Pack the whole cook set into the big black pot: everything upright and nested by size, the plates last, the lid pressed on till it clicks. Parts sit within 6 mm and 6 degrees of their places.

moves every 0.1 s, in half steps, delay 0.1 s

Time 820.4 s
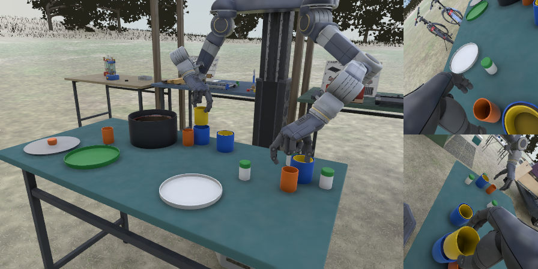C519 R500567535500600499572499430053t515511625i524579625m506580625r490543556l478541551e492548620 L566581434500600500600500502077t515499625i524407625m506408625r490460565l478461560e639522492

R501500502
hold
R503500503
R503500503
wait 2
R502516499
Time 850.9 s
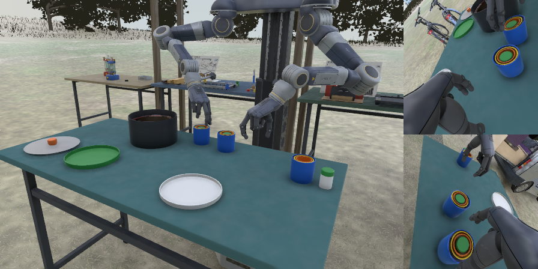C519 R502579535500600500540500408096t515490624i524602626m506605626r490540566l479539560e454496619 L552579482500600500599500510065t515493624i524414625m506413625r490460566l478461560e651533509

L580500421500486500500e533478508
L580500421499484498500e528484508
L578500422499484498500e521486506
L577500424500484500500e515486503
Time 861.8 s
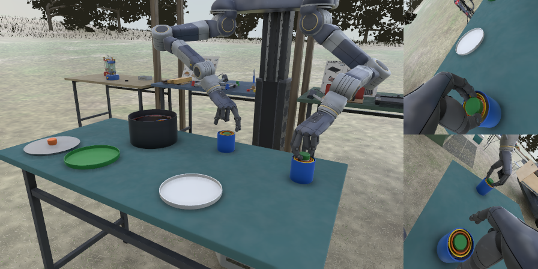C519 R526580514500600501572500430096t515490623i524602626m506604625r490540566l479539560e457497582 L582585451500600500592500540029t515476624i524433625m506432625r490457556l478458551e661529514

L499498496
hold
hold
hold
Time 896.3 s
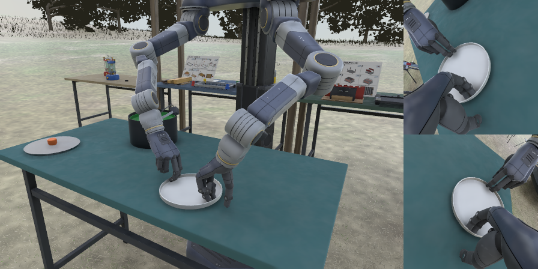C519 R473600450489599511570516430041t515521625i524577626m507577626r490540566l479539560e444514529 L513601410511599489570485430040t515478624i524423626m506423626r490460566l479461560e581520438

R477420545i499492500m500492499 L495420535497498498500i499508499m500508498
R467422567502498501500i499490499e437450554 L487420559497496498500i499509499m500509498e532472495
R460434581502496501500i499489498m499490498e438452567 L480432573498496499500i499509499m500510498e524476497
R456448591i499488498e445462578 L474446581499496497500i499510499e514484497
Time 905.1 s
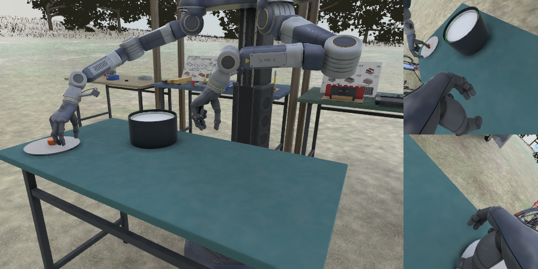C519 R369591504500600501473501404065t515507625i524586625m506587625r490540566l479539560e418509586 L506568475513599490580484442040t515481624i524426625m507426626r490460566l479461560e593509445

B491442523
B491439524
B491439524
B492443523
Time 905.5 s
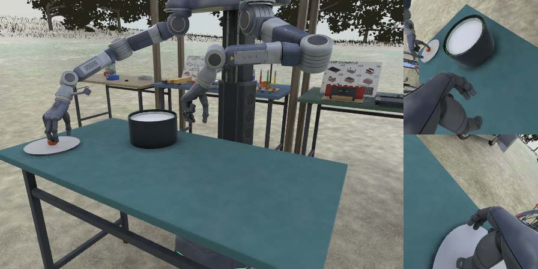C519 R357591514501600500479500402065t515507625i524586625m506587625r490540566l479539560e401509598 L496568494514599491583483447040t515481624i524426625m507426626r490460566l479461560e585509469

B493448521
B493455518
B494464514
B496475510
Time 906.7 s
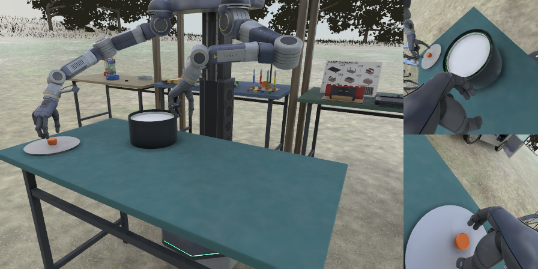C519 R343591523501600500487500401065t515507625i524586625m506587625r490540566l479539560e380509610 L483568514515599492588483455040t515481624i524426625m507426626r490460566l479461560e574509497

R503538497i500487500m500488500
R504536499t500510500i500488500m500488500
R503522500t500510500i500488500m500488500
Rt500510500i500501500m500490500
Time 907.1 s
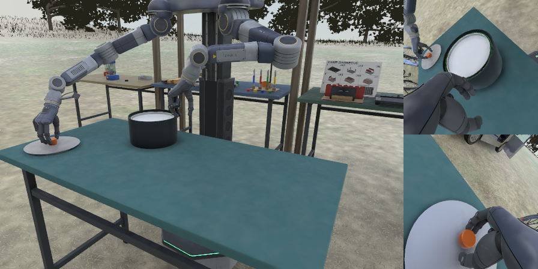C519 R343599522500600500488500401041t515517625i524573625m506574625r490540566l479539560e383515607 L483568514515599492587483455040t515481624i524426625m507426626r490460566l479461560e574509497

Ri499500500m500499500
R501494504t501504499i499497499m500499499r500500499
R503474503t501510497i499492499m500495497r500500497l501500497
R504450501500498500500m500492497
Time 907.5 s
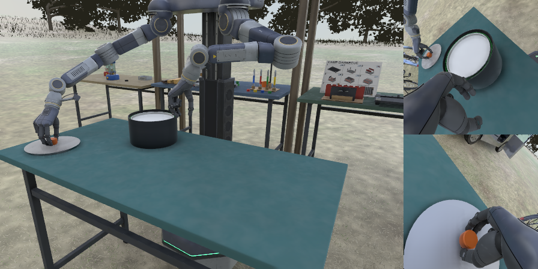C519 R343600523500600500488500401032t515524625i524571625m506570626r490540566l479539560e383515607 L483568514515599492588483455040t515481624i524426625m507426626r490460566l479461560e574509497

R511422503500492500500t501513496i499492498r500500497e476450527
R524402507500488500500t501515496i499492498m500493498r500500497l501500497e472436534
R543400511500486500500t501517495i499491497m500493497e477438541
R560410516500484500500t502519495i499490497m500491497r500500497e482442544
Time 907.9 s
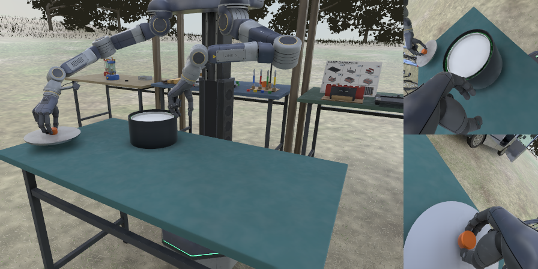C519 R345585523500600500493500400029t515524624i524569625m506567625r490540562l479539556e378506613 L483568514515599492587483455040t515481624i524426625m507426626r490460566l479461560e574509497

R577428518500482500500r500500497l500500498e490448545
R589444520499484499500t502521494i498487497m499489496l500500498e494452541
R598460522500484497500r500501497l500501498e496456533
R602470524501484499500
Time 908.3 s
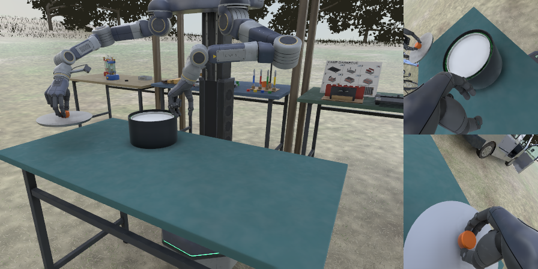C519 R361569527499600500505500400028t515524624i524568625m506567625r490540559l479539553e376493624 L483568514515599492588483455040t515481624i524426625m507426626r490460566l479461560e574509497

R605482524500484500500
R608490523499484499500m500490497r499501499l500501499
R607494525500482500500e500476503
R605496524500482500500e497468492
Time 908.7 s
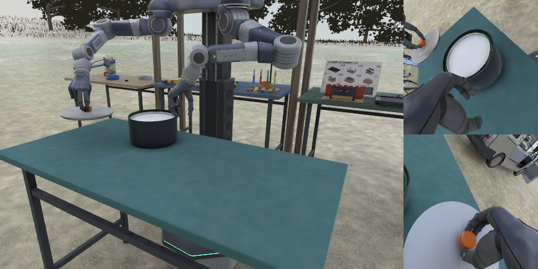C519 R383565532500600500517500401028t515524624i524568625m506566625r490541557l479540552e376486630 L483568514515599492587483455040t515481624i524426625m507426626r490460566l479461560e574509497

R605498524501484499500r500502499l500501499e497470486
R607500525501484499500e497478483
R605500524499484499500e497486480
R599504524499486499500
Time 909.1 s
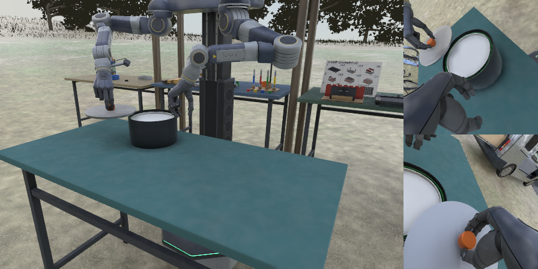C519 R406565537500600500530500405028t515524624i524568625m506566625r490543556l478542551e375479627 L483568514515599492587483455040t515481624i524426625m507426626r490460566l479461560e574509497

R581506520500488500500
R558506514500490500500
R530504507
hold
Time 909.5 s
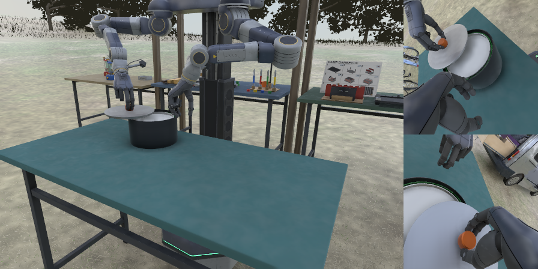C519 R423567541500600499539499408028t515524624i524568625m506566625r490543556l478542551e375483625 L483568514515599492587483455040t515481624i524426625m507426626r490460566l479461560e574509497

R501498501
hold
hold
hold
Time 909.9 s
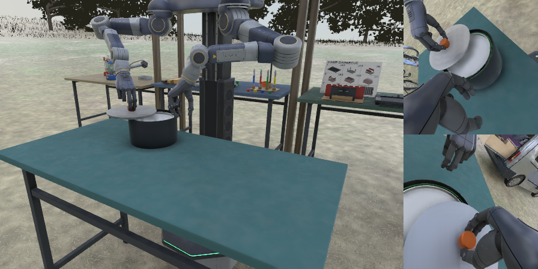C519 R424567541500600499539500408028t515524624i524568625m506566625r490543556l478542551e375484624 L483568514515599492587483455040t515481624i524426625m507426626r490460566l479461560e574509497

R504498501
hold
hold
R501498501
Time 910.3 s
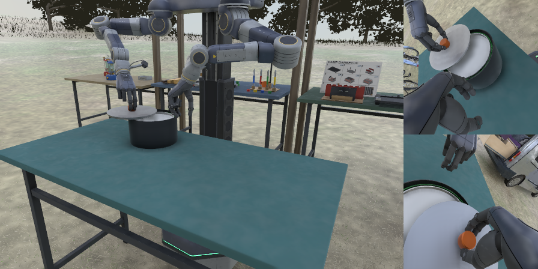C519 R425567541500600500539500408028t515524624i524568625m506566625r490543556l478542551e375484624 L483568514515599492588483455040t515481624i524426625m507426626r490460566l479461560e574509497

hold
hold
R527498501
R554500502500500503500
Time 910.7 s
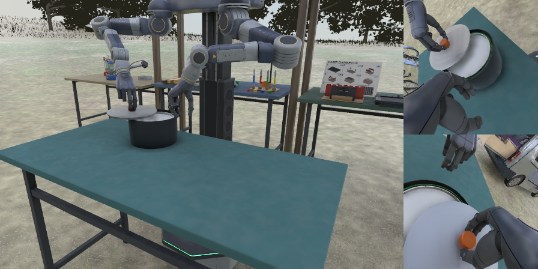C519 R425567541500600500539500408028t515524624i524568625m506566625r490543556l478542551e375484624 L483568514515599492587483455040t515481624i524426625m507426626r490460566l479461560e574509497

R579500501
R589498500499500504500
R579498499499500504500e515568453
R557500499e513546460
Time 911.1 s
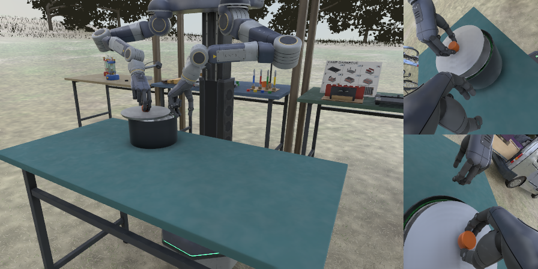C519 R442567540498600499539500408028t515524624i524568625m506566625r490543556l478542551e376499619 L483568514515599492588483455040t515481624i524426625m507426626r490460566l479461560e574509497

R530504501e508524477
R511506503e504508490
R504506504
R506504503
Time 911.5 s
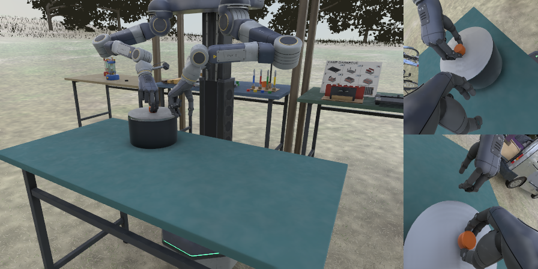C519 R448569540497600499539500408028t515524624i524568625m506566625r490543556l478542551e378506614 L483568514515599492588483455040t515481624i524426625m507426626r490460566l479461560e574509497

R503506503500500497500
R500508503501500496500
R497510503501500496500 L501500501
R496514501501500496500
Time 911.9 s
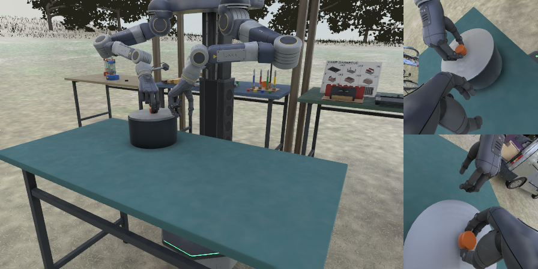C519 R448570540500600499539499408028t514523624i524567625m506565625r490543556l478542551e379507615 L483568514515599492587483455040t515481624i524426625m507426626r490460566l479461560e574509497

R497512503
Rm500493498
R497510503501500501500
hold
R499508504
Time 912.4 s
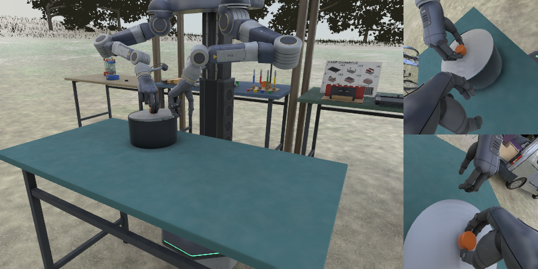C519 R448570540502600498539498408028t515523624i524567625m506565624r490543556l478542551e378506616 L483568514515599492588483455040t515481624i524426625m507426626r490460566l479461560e574509497

R500494503
R500480503
R499480501
hold
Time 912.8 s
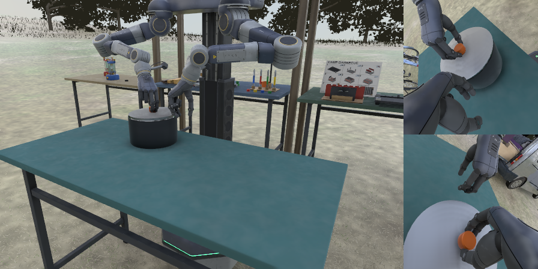C519 R448568540501600499539499408028t515523624i524567625m506565625r490543556l478542551e378505616 L483568514515599492588483455040t515481624i524426625m507426626r490460566l479461560e574509497

R503496503
hold
hold
R497500503497500500500
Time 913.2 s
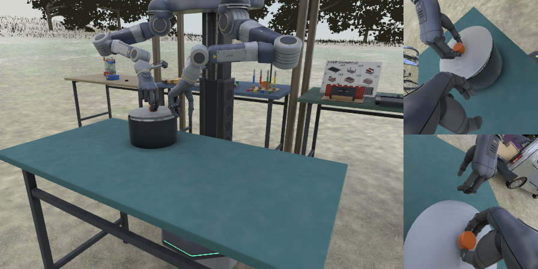C519 R448567540501600499539499408028t514523624i524567625m506565625r490543556l478542551e378505615 L483568514515599492588483455040t515481624i524426625m507426626r490460566l479461560e574509497

hold
R499504504499500499500
R500506503
R497506503
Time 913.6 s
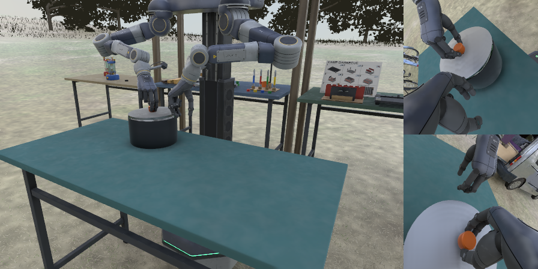C519 R447568541501600498539498408028t514523624i524567625m506565625r490543556l478542551e378505617 L483568514515599492588483455040t515481624i524426625m507426626r490460566l479461560e574509497

R496504504
R499504504500500503500
R501506501503500506500
R506508500503500506500
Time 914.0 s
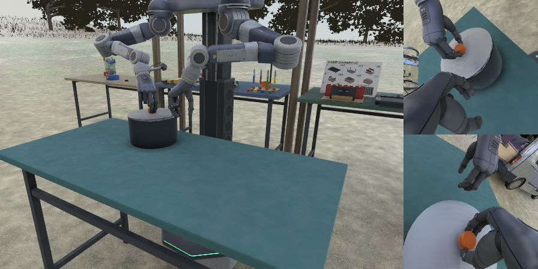C519 R446570541500600498539498408028t514523624i524567625m506565625r490543556l478542551e378506618 L483568514515599492588483455040t515481624i524426625m507426626r490460566l479461560e574509497

R504510499501500504500
R503506500
R501504501501500501500
hold
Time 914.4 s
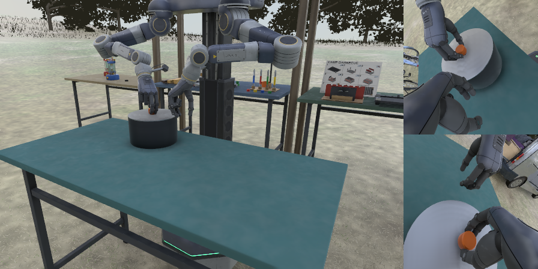C519 R447571541498600499539500408028t514523624i524567625m506565625r490543556l478542551e379507615 L483568514515599492587483455040t515481624i524426625m507426626r490460566l479461560e574509497

hold
R501516501
R501528501
R501536501
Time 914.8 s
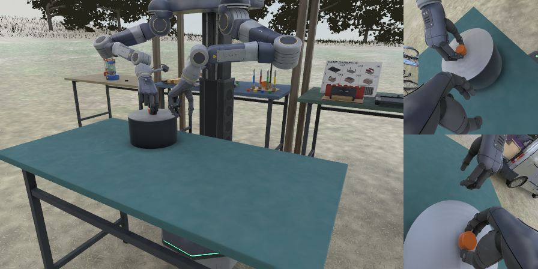C519 R447572541498600500539501408028t514522624i524566625m506564624r490543556l478542551e379507615 L483568514515599492587483455040t515481624i524426625m507426626r490460566l479461560e574509497

R501540501m500493497
R500542503
R499538504
R499524504
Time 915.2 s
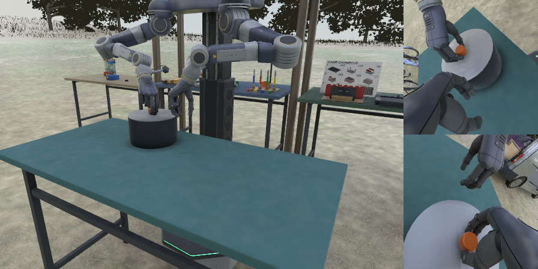C519 R447573540498600499539500408028t513521623i523564624m505563623r490543556l478542551e379508615 L483568514515599492587483455040t515481624i524426625m507426626r490460566l479461560e574509497

R499508504
R499504504
hold
hold
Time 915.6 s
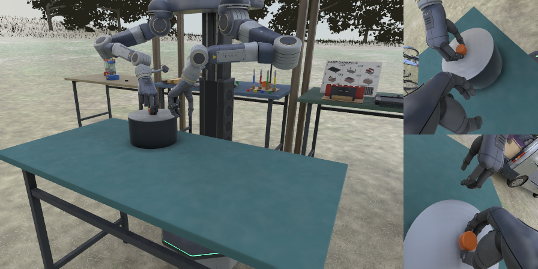C519 R447572540498600500539501408028t514522624i524565625m506563624r490543556l478542551e379508615 L483568514515599492588483455040t515481624i524426625m507426626r490460566l479461560e574509497

hold
R501500501
R501494501
R501494501
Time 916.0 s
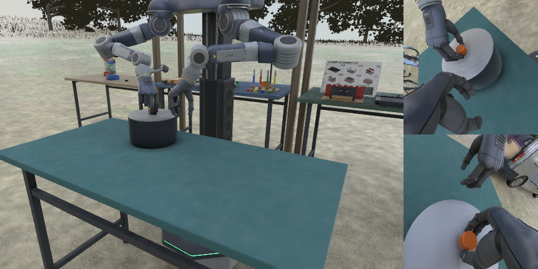C519 R447572541498600500539501408028t514522624i524566625m506564624r490543556l478542551e379508615 L483568514515599492588483455040t515481624i524426625m507426626r490460566l479461560e574509497

hold
hold
hold
Ri498488497m500491497e507518510
Re512532520
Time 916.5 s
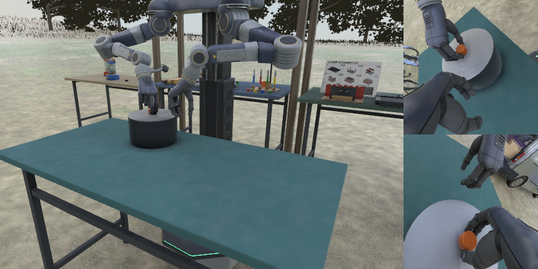C519 R447572541498600500539501408028t514522624i524566625m506564624r490543556l478542551e379508615 L483568514515599492588483455040t515481624i524426625m507426626r490460566l479461560e574509497

Rt501516497i499492498m500494498e515534520
R501500501500502500500t500505499i500498499m500498499
R501502501t500499500i500501500m500501500
Rt500498500i500503500m500503500
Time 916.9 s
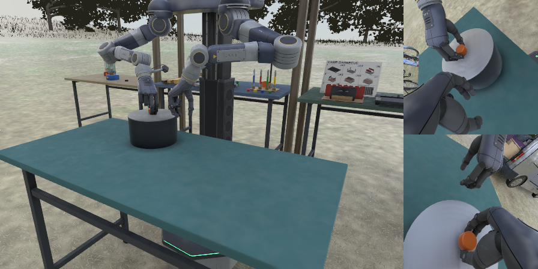C519 R447572540498600500538501408029t514521624i524566625m506564625r490543556l478542551e382514619 L483568514515599492588483455040t515481624i524426625m507426626r490460566l479461560e574509497

R501502501500498500500t500497500i500504500m500504500
Rt501497500i500506500m500506500
R500494503t501488500i500513500m500515500r500499502l500499501
R501470504t501490500i500513500m500515500r500498506l501498505
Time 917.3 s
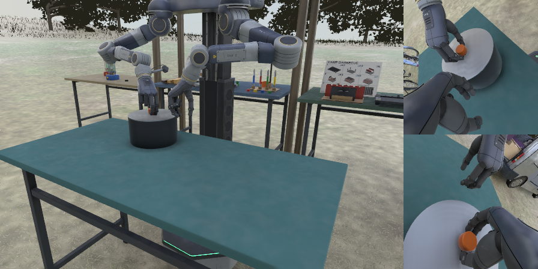C519 R447572540498600500539501408039t514517624i524572625m506570625r490543556l478542551e382514619 L483568514515599492587483455040t515481624i524426625m507426626r490460566l479461560e574509497

R500444506t501493500i500510500r500498505l500498504
R495422514m501505500r500497505l501499506
R486414529r500498503
R470430557r500499503l501500504
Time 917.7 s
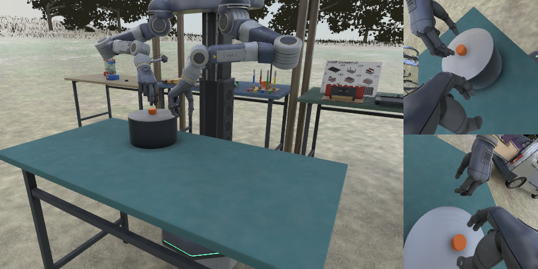C519 R446559542498600500539500408060t515509624i524584625m506584625r490540562l479539556e379509619 L483568514515599492588483455040t515481624i524426625m507426626r490460566l479461560e574509497

R458454584t500501500l500500502e502430619
R452476598r500501502e524424651
R452490601
R451498600
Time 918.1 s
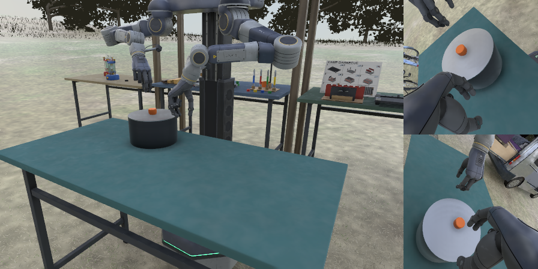C519 R437550560498600500539500408060t515509624i524584625m507584625r490540565l479540559e380494643 L483568514515599492587483455040t515481624i524426625m507426626r490460566l479461560e574509497

R452500593501500501500
R462500574r500500501
R474500553e565440554
R486502529e532462522
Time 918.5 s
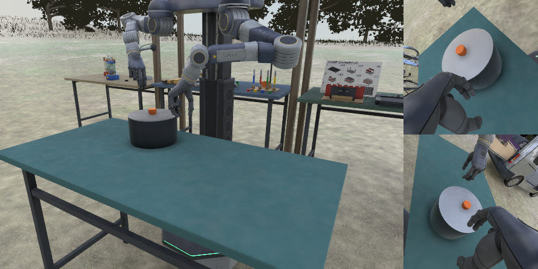C519 R428549578498600500539501408060t515509624i524584625m507584625r490540566l478540559e399476672 L483568514515599492588483455040t515481624i524426625m507426626r490460566l479461560e574509497

Re507486504
hold
hold
hold
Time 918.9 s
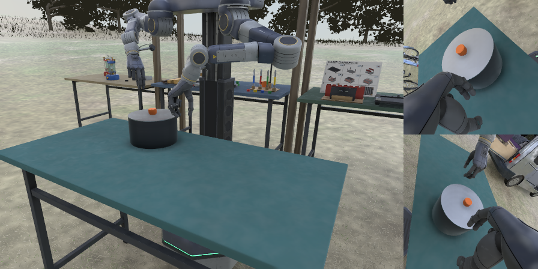C519 R426550580498600500539501408060t515509624i524584625m507584625r490540566l479540559e403471675 L483568514515599492587483455040t515481624i524426625m507426626r490460566l479461560e574509497

hold
hold
hold
hold
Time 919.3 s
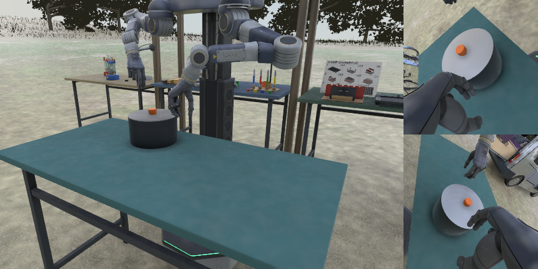C519 R427550581497600500539501408060t515509624i524584625m507584625r490540566l479540559e403471675 L483568514515599492588483455040t515481624i524426625m507426626r490460566l479461560e574509497

hold
hold
hold
hold
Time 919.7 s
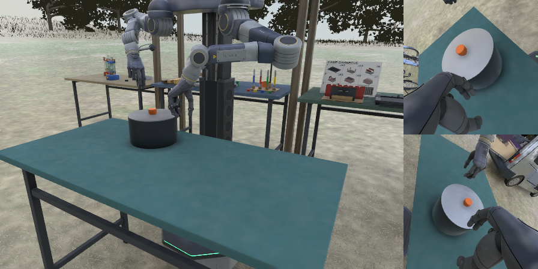C519 R426550580498600500539501408060t515509624i524584625m507584625r490540566l479540559e403471675 L483568514515599492587483455040t515481624i524426625m507426626r490460566l479461560e574509497

hold
hold
hold
hold
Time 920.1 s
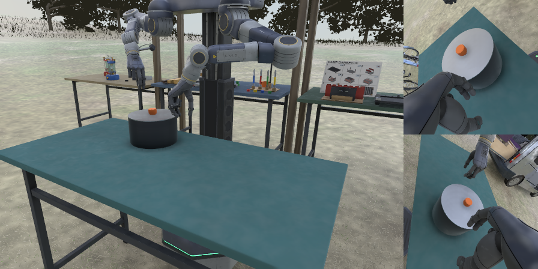C519 R426550580498600500539501408060t515509624i524584625m507584625r490540566l479540559e403471675 L483568514515599492587483455040t515481624i524426625m507426626r490460566l479461560e574509497

done
